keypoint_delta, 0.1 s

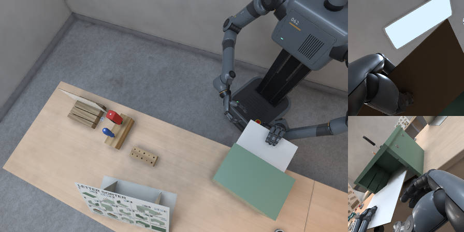R 271 1016 354, 82 13 -55, -57 17 -81, 36, tips 17 21 124, 26 73 125, 6 73 124, -15 73 121. L 391 1027 213, -59 -14 -79, 5 98 -20, 0, tips 17 -42 122, 24 -55 125, 6 -53 124, -13 -51 120. Base. Camera 1094, -9 94 34, 100 9 0

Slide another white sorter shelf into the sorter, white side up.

R500500500 L498505493497493504498494505t505465480i497532480m500512493r501507496 B500500500
